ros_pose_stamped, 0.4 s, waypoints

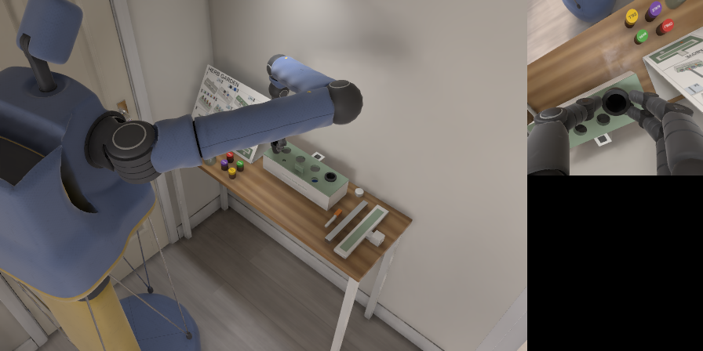R 726 -329 189, 1 1 -100, 71 70 1, 41, tips 0 -33 176, 15 32 178, -15 31 178. Base. Camera -536 -935 1441, 61 32 -72, 47 -88 0
pose: {position: {x: 0.7255, y: -0.3288, z: 0.1890}, orientation: {x: 0.387, y: 0.922, z: 0.006, w: 0.002}}
gripper: {position: 0.0415}
thumb: {thumb_x: 0.0000, thumb_y: -0.0326, thumb_z: 0.1764}
index: {index_x: 0.0152, index_y: 0.0315, index_z: 0.1780}
middle: {middle_x: -0.0152, middle_y: 0.0311, middle_z: 0.1780}
base: {forward: 0.0000, left: 0.0000, turn_left: 0.000}

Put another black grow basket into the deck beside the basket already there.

pose: {position: {x: 0.7457, y: -0.4724, z: 0.1891}, orientation: {x: 0.327, y: 0.945, z: 0.005, w: 0.003}}
gripper: {position: 0.0265}
thumb: {thumb_x: 0.0000, thumb_y: -0.0247, thumb_z: 0.1744}
index: {index_x: 0.0152, index_y: 0.0251, index_z: 0.1771}
middle: {middle_x: -0.0152, middle_y: 0.0260, middle_z: 0.1770}
